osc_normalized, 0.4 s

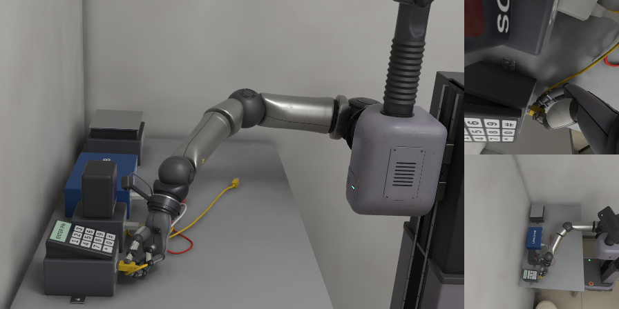R 580 223 42, 52 84 -14, -21 -3 -98, 5, tips 8 33 103, 20 50 106, 6 53 106, -8 36 47. Base. Camera 495 1254 649, -8 -93 -35, -100 6 6

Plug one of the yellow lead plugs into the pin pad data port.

[0.022, 0.006, 0.013, 0.000, 0.000, 0.000, 1.00, 0.000, 0.000, 0.000, -0.005, -0.008, -0.007, -0.003, -0.006, -0.006, 0.000, 0.000, 0.000, 0.000, 0.000, 0.000]
